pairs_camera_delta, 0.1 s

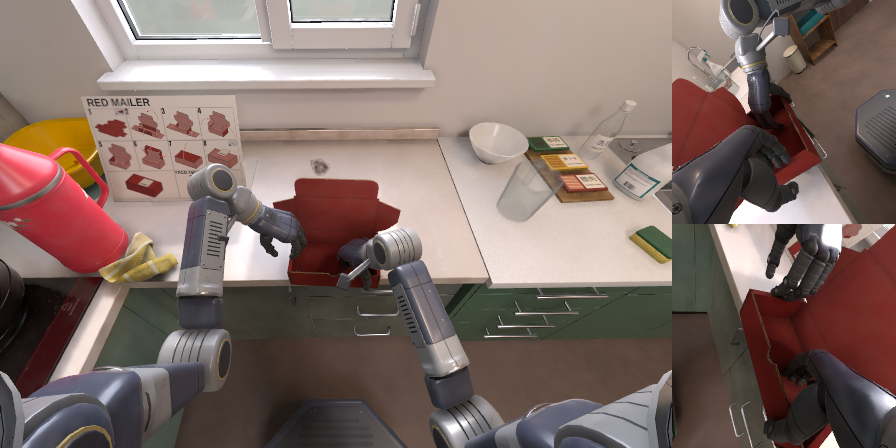R 49 128 720, 11 67 73, -60 -54 59, 65, tips 16 7 124, 19 87 124, 4 86 125, -13 85 122, -28 88 109. L -125 70 692, -3 61 79, -100 -3 -2, 27, tips 15 -24 124, 21 -66 125, 4 -68 125, -12 -69 121, -27 -71 109. Base. Head 0 52. Camera 1468, 0 -62 -79

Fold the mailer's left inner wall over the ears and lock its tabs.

R: position x=+0 y=+9 z=+6 rotation rx=-2.1 ry=+0.7 rz=-1.2 grip=-4 thumb thumb_x=+0 thumb_y=+3 thumb_z=+0 index index_x=+2 index_y=-1 index_z=+1 middle middle_x=+0 middle_y=-2 middle_z=+0 ring ring_x=+0 ring_y=-5 ring_z=+0 little little_x=+0 little_y=-6 little_z=+0 | L: position x=-2 y=-7 z=-7 rotation rx=-0.2 ry=-0.9 rz=+0.6 grip=+5 thumb thumb_x=+0 thumb_y=+0 thumb_z=+0 index index_x=+0 index_y=-7 index_z=+2 middle middle_x=+0 middle_y=-4 middle_z=+2 ring ring_x=+0 ring_y=+0 ring_z=+0 little little_x=+0 little_y=+0 little_z=+0 | base forward=+0 left=+0 turn_left=+0.0
